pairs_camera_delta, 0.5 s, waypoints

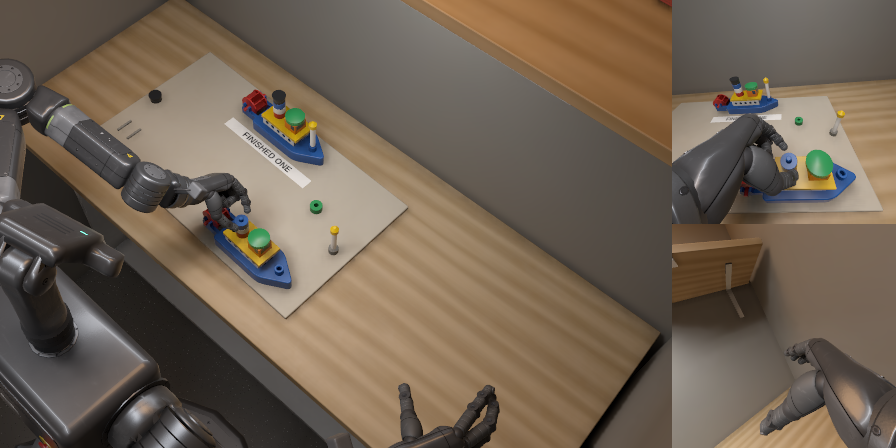R 150 232 1041, 28 -58 77, 93 -2 -35, 96, tips 15 -12 123, 21 106 124, 4 106 125, -13 107 122, -28 104 102. L -190 -16 1510, 45 66 60, -45 75 -48, 21, tips 15 -21 124, 15 -69 125, 7 -45 64, -10 -42 56, -22 -42 52. Base. Camera 1405, 3 -53 -85

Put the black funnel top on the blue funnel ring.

R: position x=-1 y=+0 z=-1 | L: position x=-53 y=-85 z=+33 rotation rx=+0.4 ry=-6.2 rz=-8.7 grip=+21 thumb thumb_x=+0 thumb_y=+13 thumb_z=+0 index index_x=+0 index_y=-16 index_z=+0 middle middle_x=+0 middle_y=+1 middle_z=+10 ring ring_x=+0 ring_y=+1 ring_z=+7 little little_x=+0 little_y=+2 little_z=+6 | base forward=+0 left=+0 turn_left=+0.0
